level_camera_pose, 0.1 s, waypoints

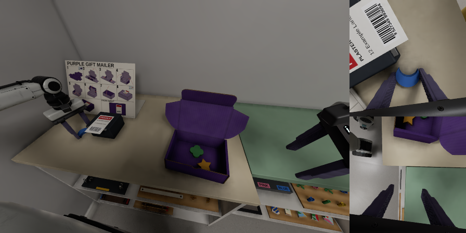R 345 309 160, 5 98 17, 26 -17 95, 70. L -464 457 392, 0 100 0, -51 0 -86, 58. Base. Head 15 42. Camera 1331, 0 67 74, 100 0 0
R586577290505598517526483595070 L384614348500600500449500414058 B500500500 E500500

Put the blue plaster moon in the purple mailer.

R586577290505598518526481595070 L384614348500600500449500414054
